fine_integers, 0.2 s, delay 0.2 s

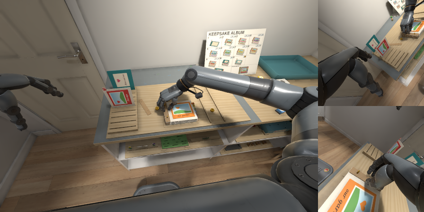R 489 -101 76, -6 10 -99, -1 99 10, 13, tips 16 32 124, 25 61 124, 6 62 124, -13 40 67. L 372 294 307, 0 1 -100, -94 34 0, 96, tips 17 13 122, 29 -106 123, 6 -107 125, -18 -107 121. Base. Head -8 52. Camera 125 -10 573, 61 -9 -79, -14 -99 0
48903,-10082,7587,193,-30749,-1537,1341,1642,3174,12353,2481,6140,12442,560,6189,12422,-1305,3980,6711,37247,29415,30690,-17974,25729,74,9600,1691,1270,12194,2906,-10604,12347,560,-10697,12457,-1799,-10698,12101,0,0,0,-1386,9060

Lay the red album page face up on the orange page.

49628,-8317,13518,-3637,-30645,-1133,1387,1648,3187,12353,2490,6148,12441,560,6175,12485,-1314,3977,6720,37235,29414,30719,-17974,25728,71,9600,1684,1262,12196,2906,-10596,12349,560,-10688,12460,-1799,-10703,12098,1,-4,-3,-1390,9059
